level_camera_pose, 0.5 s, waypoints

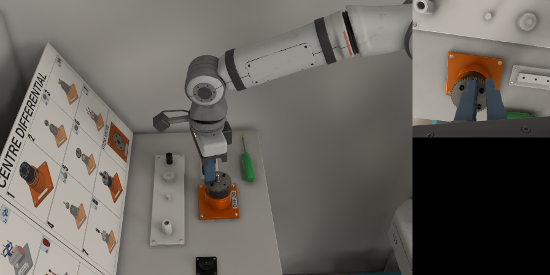R -9 715 721, 0 100 -1, -25 1 97, 10. Base. Camera 794, -1 65 76, 100 2 0
R498679430500600499475501597010 B500500500

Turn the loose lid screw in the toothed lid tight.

R498679431499600500539500592000
